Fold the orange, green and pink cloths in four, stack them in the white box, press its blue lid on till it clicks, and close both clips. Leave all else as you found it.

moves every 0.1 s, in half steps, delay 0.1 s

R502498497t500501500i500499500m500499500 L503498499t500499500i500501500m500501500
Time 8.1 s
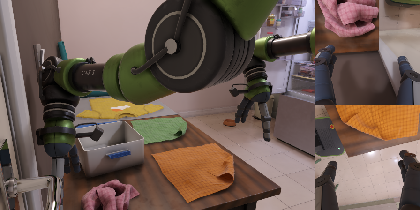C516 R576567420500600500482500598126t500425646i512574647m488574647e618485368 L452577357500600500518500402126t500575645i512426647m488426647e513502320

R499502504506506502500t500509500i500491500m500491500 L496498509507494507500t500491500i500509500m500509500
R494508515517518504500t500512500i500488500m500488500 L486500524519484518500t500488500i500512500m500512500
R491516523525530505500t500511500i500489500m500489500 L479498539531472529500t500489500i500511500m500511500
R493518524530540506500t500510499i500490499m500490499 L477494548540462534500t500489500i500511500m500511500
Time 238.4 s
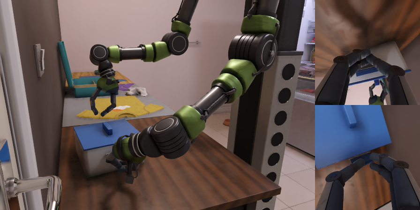C516 R441575473480584449407467482007t500487645i512512646m488510647e515505524 L474592402468574559405473483000t500506644i512498646m488498646e567510416

R484588530506494473500i500496501m500495500 L504498501
R493580514510494478500t500504501i500496501
R504560501510494485500t500504501i500495500 L502496508
R520532482t500504501 L490494525
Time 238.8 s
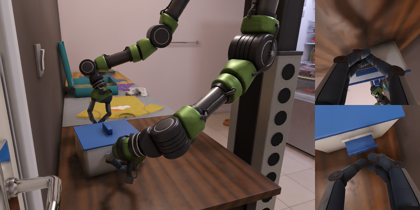C516 R437589478494586450404481479000t500491646i512508647m488505647e496494520 L474592402468574559405473483000t500506644i512498646m488498646e568510416

R527506467505498496500t500505497i500495498m500495498 L483488536
R524480468t500513493i500489495m500489495 L484474535
R518464476t500520488i500483492m500484492 L489462527
R515454481t500520488i500483491m500484491 L493456522
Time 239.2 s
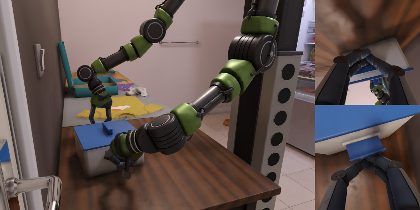C516 R440590474497588452404484478000t500496644i512503645m488502646e498495518 L471590407468574559405473483000t500505643i512498646m488498646e569510419

R515458481t500512493i500489495m500489495 L491460523
R515468478t500506498i500495498m500495498 L488468525t500494497i500505497m500506497
R516480477t500499500i500501500m500501500 L486480524t500484491i500513493m500514493
R516492477t500498500i500501500m500501500 L488490525t500476485i500520489m500520488
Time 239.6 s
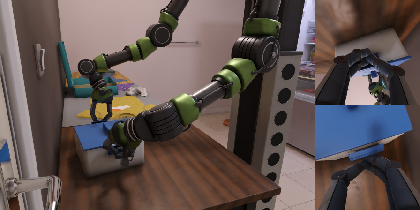C516 R442584471497588452404484477000t500497643i512502645m488502646e503498519 L470584410468574559405473483000t500505643i512498645m488498646e572511421

R513496477t500499500 L490496522
R515500478 Lt500480488m500518490
Ri500496499 L495500521i500517490
Lt500486491i500513492m500514494
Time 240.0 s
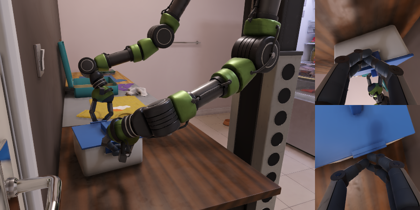C516 R443584470496589454404484479000t500495644i512510647m488503646e505499518 L469583411468575558405473484000t500500641i512501644m488500643e572511421

Ri500492498 Lt500491495i500509496m500509497
Lt500497498i500504498m500505499
Lt500503501i500499500m500500501
Lt500506502i500497501m500499502
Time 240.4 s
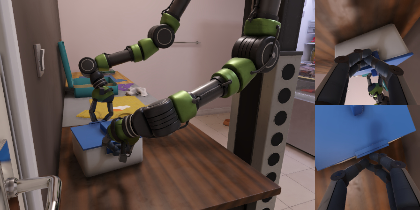C516 R443583470495589454403484480000t500495644i512513649m488503646e505499518 L469584412468575558405473484000t500501641i512499645m488497644e572511422

hold
Li500498501
Lt500503501
Rm500499500
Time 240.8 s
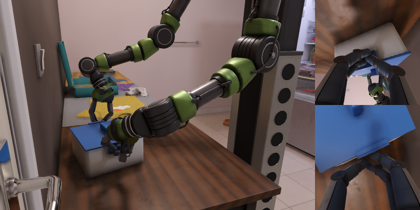C516 R443583470495588454403484480000t500495644i512514649m488503646e505499518 L469583412469575558405473484000t500505642i512498646m488493646e572511421

Lm500505500
R509502494 L500502507t500500501i500500499m500506500
R502502508 L506502495t500489494i500509495m500514495
R494504520 L512504482t500480487i500516490m500522490
R489504531 L516504472t500479486i500518490m500523488
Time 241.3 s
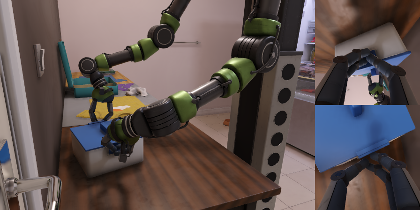C516 R443583470496588453404484479000t500495644i512510648m488503646e504498518 L469584411469574559405473484000t500504642i512498645m488497645e572511421

R487502530 L518502474t500487492i500512494m500514493
Ri500497499 L512500482t500494498i500506498m500507497
Lt500501500i500501500m500502499
Lt500506503i500496502m500497501
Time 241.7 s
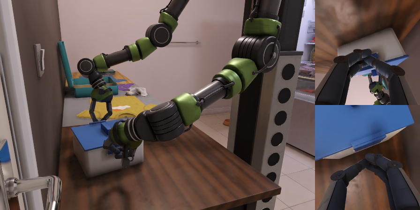C516 R441584474497588452404484478000t500495644i512504646m488503646e502498519 L471584407468574559405473483000t500502641i512499645m488500645e572511420

R502498501 Lt500506502m500497501
Lt500505502
Lm500498501
Rt500502500m500499499
